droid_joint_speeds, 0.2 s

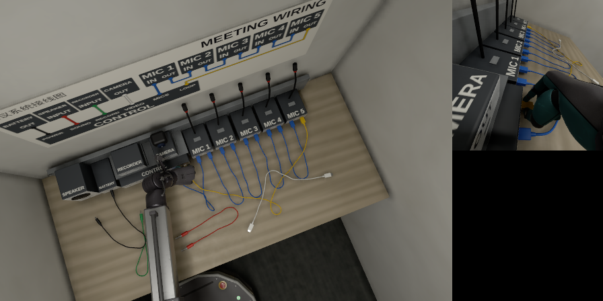R joints 13 75 274 -38 -68 117, 796 -283 32, 32 -4 -95, -36 -93 -8, 0, tips 6 37 120, 17 60 122, 7 32 76, -8 29 71, -16 29 62. Torso joints 699. Base. Camera 560 -367 1404, 17 -7 -98, -42 -91 0

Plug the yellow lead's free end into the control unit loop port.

[0.00, -0.01, 0.010, 0.01, 0.04, 0.05, 1.00, 0.000, 0.000, 0.000, 0.000, 0.000, 0.000, 0.000, 0.000, 0.000, 0.000, 0.000, 0.000, 0.000, 0.000, 0.000, 0.000, 0.000, 0.000, 0.00]
